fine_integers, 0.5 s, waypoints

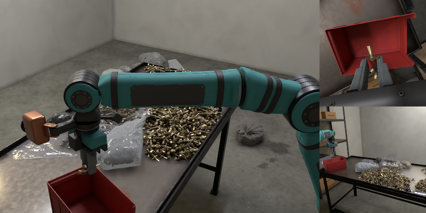R 778 414 216, 0 0 -100, -94 33 0, 18. Camera 310 989 792, 37 -80 -47, -89 -45 5
77825,41432,21612,18110,-25653,44,1754

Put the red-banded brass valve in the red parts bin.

77848,42863,21714,18294,-25505,-13,0
